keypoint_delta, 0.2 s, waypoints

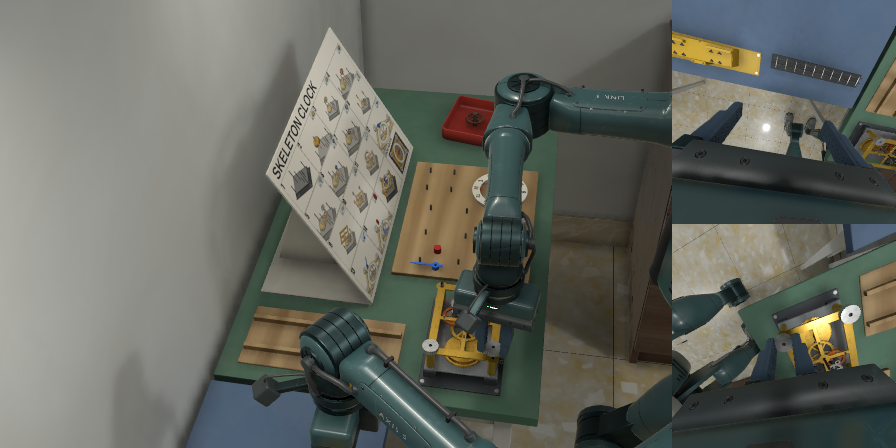R 160 1051 863, 1 100 0, -93 0 37, 22. L -51 967 634, 0 100 0, 22 0 97, 110. Base. Camera 1139, -4 68 73, 100 7 0

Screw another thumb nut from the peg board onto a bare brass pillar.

R500500500480501507521501491 B500500500
